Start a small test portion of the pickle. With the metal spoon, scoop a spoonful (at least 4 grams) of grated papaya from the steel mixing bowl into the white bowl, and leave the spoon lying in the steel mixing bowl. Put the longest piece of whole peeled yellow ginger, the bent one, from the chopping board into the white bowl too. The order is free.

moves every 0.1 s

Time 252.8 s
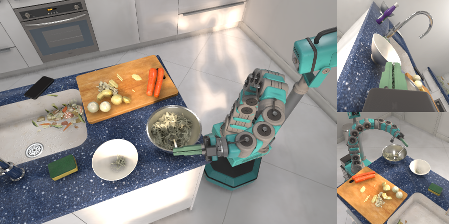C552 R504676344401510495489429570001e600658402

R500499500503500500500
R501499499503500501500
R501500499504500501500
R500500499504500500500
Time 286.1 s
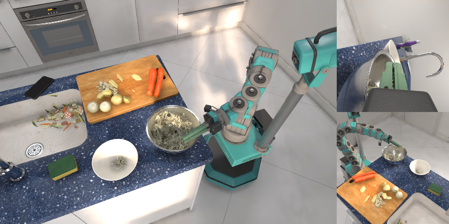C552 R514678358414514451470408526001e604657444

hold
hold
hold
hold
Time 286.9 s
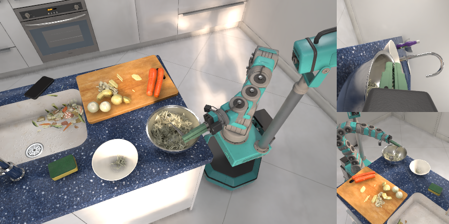C552 R514678358414514451470408526001e604657444

hold
hold
hold
hold
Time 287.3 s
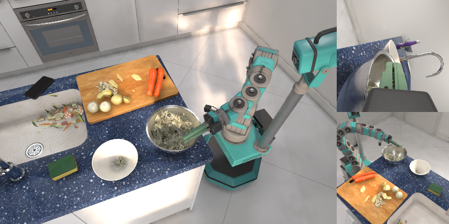C552 R514678358414514451470408526001e603657444

hold
hold
hold
R500500501501500501500
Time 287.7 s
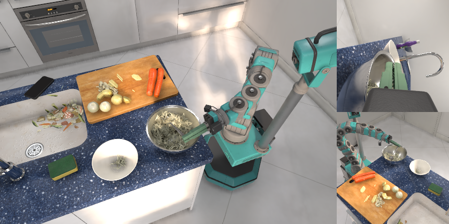C552 R514678358414514452470408526001e604657444

hold
R500499501501500501500
R500499501502500501500
R500499500502500501500
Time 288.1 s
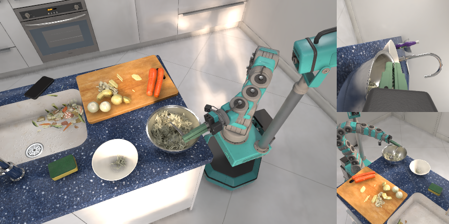C552 R514678358414514452472407524001e604657444

R500499500501500501500
R500499500502500501500
R500499500502500501500
R500500499501500501500
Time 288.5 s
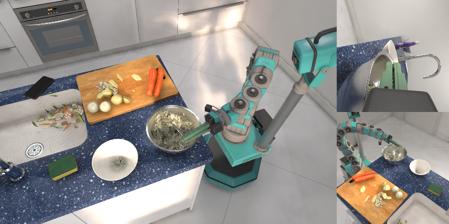C552 R514678357413514452473406522001e604657444

R501500499501500501500
R501499499501500501500
R501499499501500501500
R501499498502500502500
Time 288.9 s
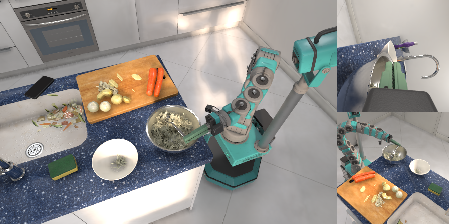C552 R515678356413513452475405520001e605657442

R501499498
R502499498501500502500
R502499497501501502500
R502499496502501503500
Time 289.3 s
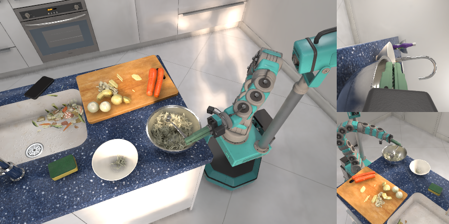C552 R516678355412512453478404518001e607657440

R503500496503500504500
R504500495503500505500
R504499494505500507500e508503488
R504500493508500508500
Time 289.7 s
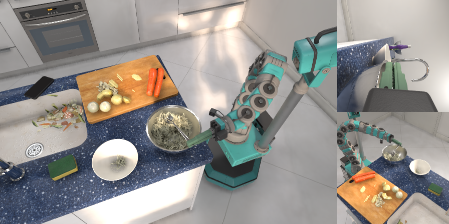C552 R518678352411507454487402512001e610658436

R503502493511501510500
R503503494514501511500e504505488
R503503495515500511500e496503496
R503503496514499510500e499503496
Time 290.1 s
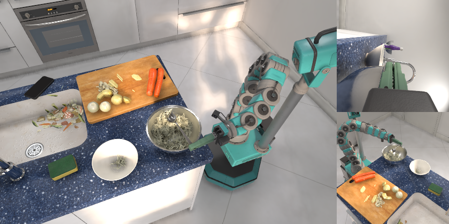C552 R519679349411501455503400491001e612660431

R502503497510500507500e500502495
R501502499506500504500e497501498
R500501500503500502500
R499500501
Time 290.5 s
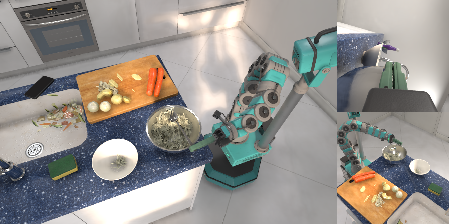C552 R520680349411500455509402483001e612661430

hold
hold
hold
hold
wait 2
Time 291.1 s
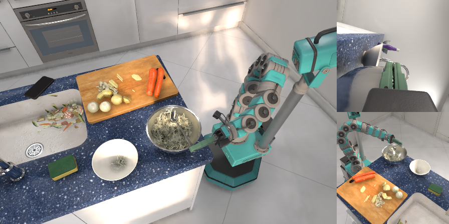C552 R520680349411500455508402483001e612661430

hold
hold
hold
hold
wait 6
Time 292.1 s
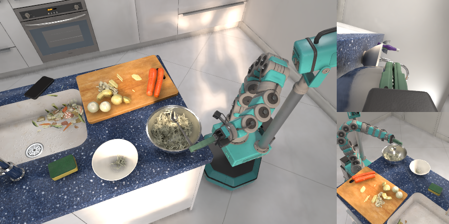C552 R520680349411500455508402483001e612661430

hold
hold
hold
hold
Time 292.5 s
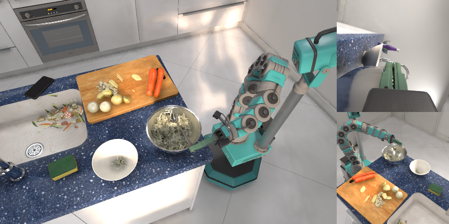C552 R520680349411500455508402483001e612661430

hold
hold
hold
hold
hold
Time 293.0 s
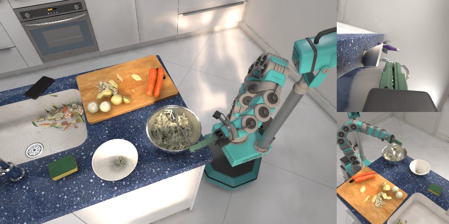C552 R520680349411500455508402483001e612661430

hold
hold
hold
hold
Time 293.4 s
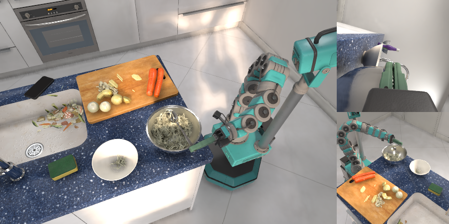C552 R520680349411500455508402483001e612661430

hold
hold
hold
hold
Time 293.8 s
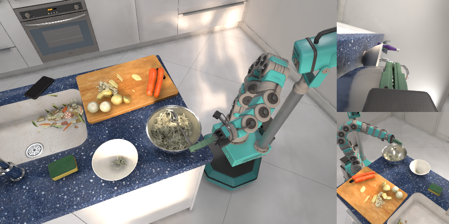C552 R520680349411500455508402483001e612661430

hold
hold
hold
hold
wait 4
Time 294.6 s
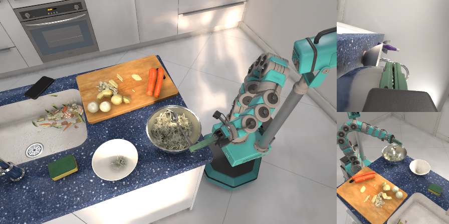C552 R520680349411500455508402483001e612661430

hold
hold
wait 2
R495498498
R490496494
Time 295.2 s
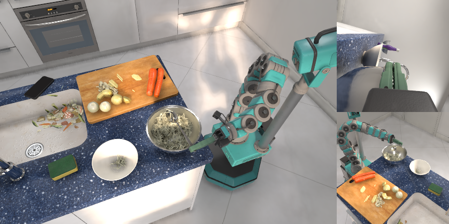C552 R519680348411500455508402483001e611661430

R481492488
R473488484499501500500e480495480
R467486479e473495476
R463487476
